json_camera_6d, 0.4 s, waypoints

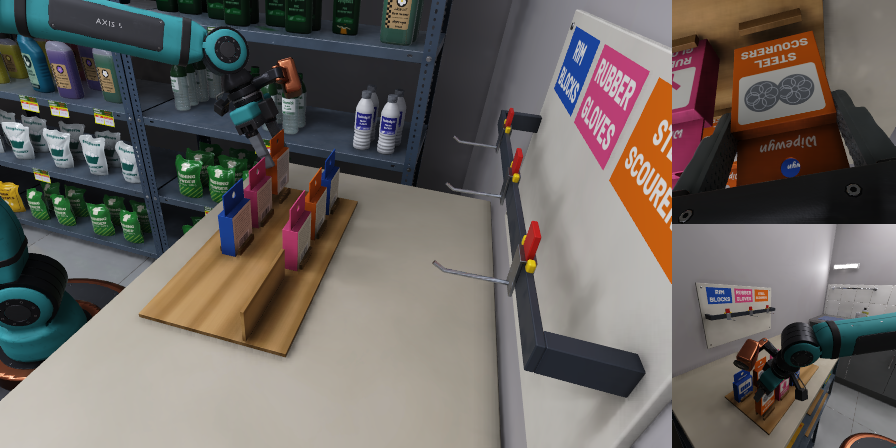R -131 -151 886, 39 83 40, 26 -51 82, 70. Camera 481, 6 -83 -55
{"arm": {"position": [-0.131, -0.151, 0.886], "rotation": [-0.882, 0.214, 0.419, 0.264, -0.513, 0.817], "gripper": 0.070}}

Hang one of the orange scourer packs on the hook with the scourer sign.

{"arm": {"position": [-0.122, -0.229, 0.819], "rotation": [-0.882, 0.214, 0.421, 0.265, -0.513, 0.816], "gripper": 0.067}}
